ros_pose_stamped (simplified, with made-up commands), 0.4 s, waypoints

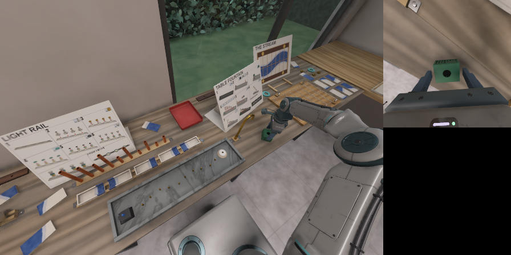R 574 374 46, -1 -1 -100, 75 66 -1, 76. Base. Head 60 54. Camera -40 214 717, 29 51 -81, 87 -50 0
pose: {position: {x: 0.5741, y: 0.3737, z: 0.0459}, orientation: {x: -0.414, y: -0.910, z: 0.007, w: 0.001}}
gripper: {position: 0.0761}
base: {forward: 0.0000, left: 0.0000, turn_left: 0.000}
head: {pan: 1.051, tilt: 0.949}

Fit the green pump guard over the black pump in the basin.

pose: {position: {x: 0.5746, y: 0.3735, z: 0.0325}, orientation: {x: -0.414, y: -0.910, z: 0.007, w: -0.004}}
gripper: {position: 0.0541}
base: {forward: -0.0001, left: 0.0000, turn_left: 0.000}
